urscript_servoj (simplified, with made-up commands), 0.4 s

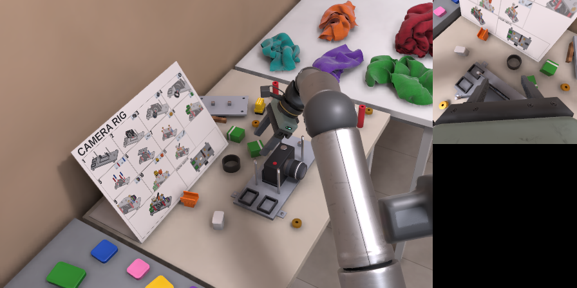R joints 46 50 -13 73 50 71 62, 524 -426 116, 46 38 -80, 66 -75 1, 72. Torso joints 485. Base. Camera -17 444 1063, 46 -57 -68, -83 -55 -10
servoj([0.8017, 0.8723, -0.2186, 1.2685, 0.8659, 1.2315, 1.0754])
rq_move(89)
set_torso([0.485])
set_base([0.000, 0.000, 0.0000])

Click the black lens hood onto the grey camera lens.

servoj([0.7848, 1.1763, -0.1848, 0.7156, 0.7385, 1.5226, 1.0857])
set_base([0.000, 0.000, 0.0005])
